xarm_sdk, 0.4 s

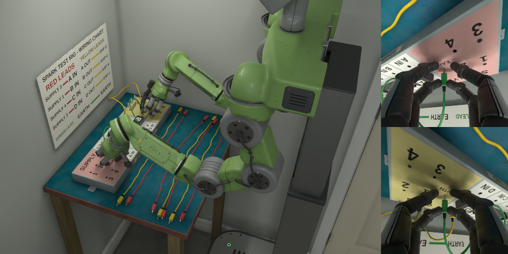R 565 -173 66, 44 25 -86, -54 84 -3, 18, tips 18 -17 146, 18 17 146, -18 11 144, -18 -11 144. L 563 129 66, 44 -25 -86, 53 85 2, 19, tips 18 17 146, 18 -17 146, -18 -12 145, -18 11 144. Base. Camera -68 1014 1092, 27 -72 -64, -93 -36 2
right.set_servo_cartesian([565.1, -173.4, 66.5, -178.2, 30.6, -146.7])
right.set_gripper_position(124)
right.move_thumb(18.4, -17.1, 146.4)
right.move_index(18.4, 17.3, 146.4)
right.move_middle(-18.4, 11.3, 144.3)
right.move_ring(-18.4, -11.4, 143.9)
left.set_servo_cartesian([563.1, 129.3, 66.5, 178.5, 30.4, 147.5])
left.set_gripper_position(127)
left.move_thumb(18.4, 17.4, 146.5)
left.move_index(18.4, -17.4, 146.3)
left.move_middle(-18.4, -11.6, 144.8)
left.move_ring(-18.4, 11.1, 143.7)
base.move(0.0, 0.0, 0.0)

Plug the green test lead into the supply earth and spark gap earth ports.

right.set_servo_cartesian([559.4, -176.7, 65.3, -178.7, 15.4, -146.8])
right.set_gripper_position(126)
right.move_thumb(18.4, -17.2, 146.4)
right.move_index(18.4, 18.0, 146.2)
right.move_middle(-18.4, -3.2, 137.7)
right.move_ring(-18.4, 3.0, 137.5)
left.set_servo_cartesian([557.7, 133.3, 65.6, 179.5, 15.5, 148.0])
left.move_thumb(18.4, 17.6, 146.5)
left.move_index(18.4, -17.6, 146.4)
left.move_middle(-18.4, 3.1, 138.2)
left.move_ring(-18.4, -3.2, 137.3)
base.move(0.1, 0.0, 0.0)
